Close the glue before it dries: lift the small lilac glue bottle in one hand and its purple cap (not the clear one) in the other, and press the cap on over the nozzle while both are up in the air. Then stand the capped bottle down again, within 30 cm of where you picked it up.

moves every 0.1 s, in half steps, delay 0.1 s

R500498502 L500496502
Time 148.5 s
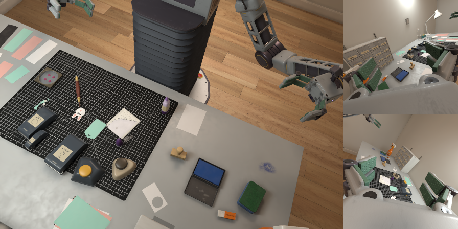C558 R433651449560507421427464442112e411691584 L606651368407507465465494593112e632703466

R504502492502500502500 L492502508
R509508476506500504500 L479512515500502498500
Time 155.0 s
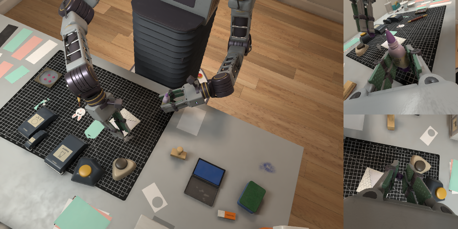C558 R476696363545585471447499415020e423670474 L513708399409539485484500599035e605720493

R535410541502492500500e490470492 L482454497500500498500
R540416547500492500500e492476494 L476456495
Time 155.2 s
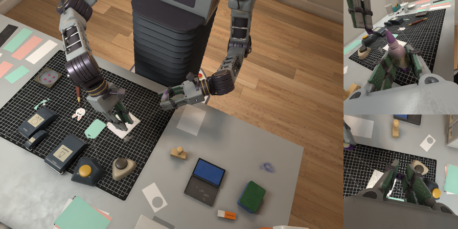C558 R479687367545585473449499414020e421666474 L512703398409540485484500599035e604720490

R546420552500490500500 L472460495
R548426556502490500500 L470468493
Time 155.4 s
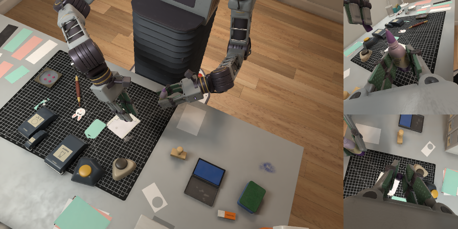C558 R484678372546585474452499412020e420665474 L509699398410540486484500599035e603720486

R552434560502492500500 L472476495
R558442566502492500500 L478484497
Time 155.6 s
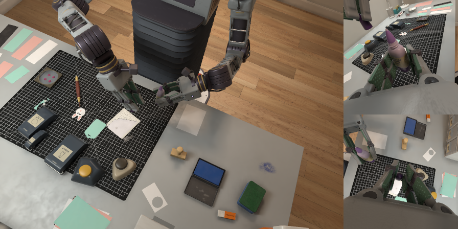C558 R489671378546585476455499411020e420663473 L506696397410540486484500599031e601720483

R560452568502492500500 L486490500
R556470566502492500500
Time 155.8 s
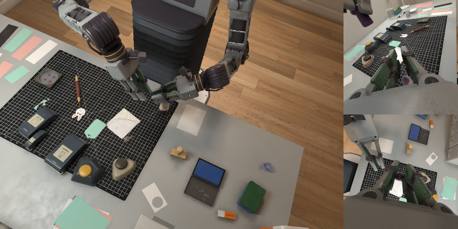C558 R495666384547585477457499410020e421663473 L504695396410540486484500599000e600720482

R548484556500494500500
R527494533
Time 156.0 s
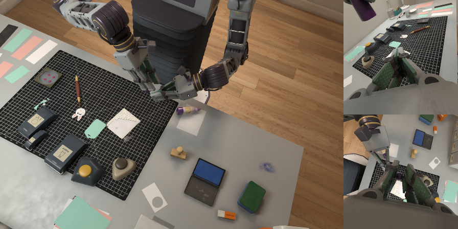C558 R501663391547586478459499409020e421664473 L504695396410540486484500599000e600720482

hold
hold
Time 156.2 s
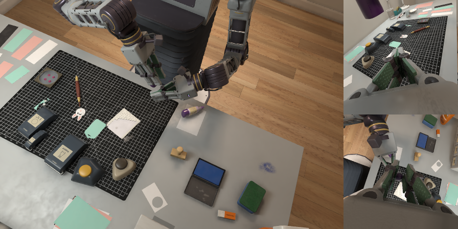C558 R503663393547586478460499409020e421664473 L504695396410540486484500599000e600721482

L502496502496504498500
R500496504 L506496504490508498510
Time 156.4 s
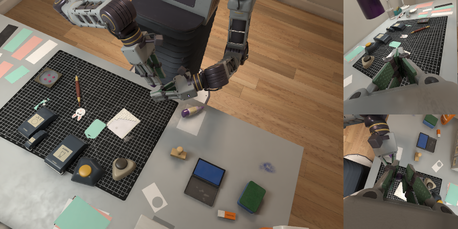C558 R503663393547586479460499408020e421664473 L504695396410540486485500599000e600720481

L514496504482516495507
L518496505476524493509
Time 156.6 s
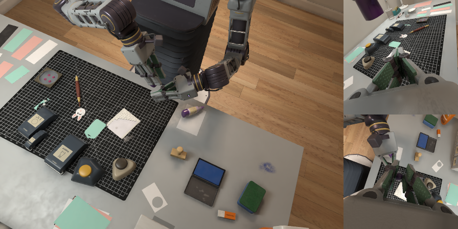C558 R503663393547586479460499408020e421664473 L505695396410541487488505599003e602720480

L520494505474526491500
L520496505474528491506
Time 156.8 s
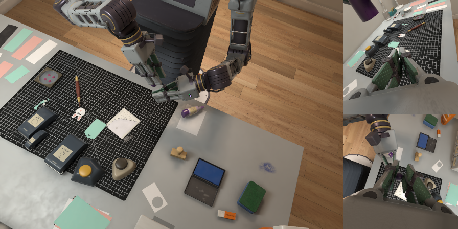C558 R503663393547586479460499408020e421664473 L507695397410542492498515599008e605719477

L520496505472528491500
L522496505472528491504
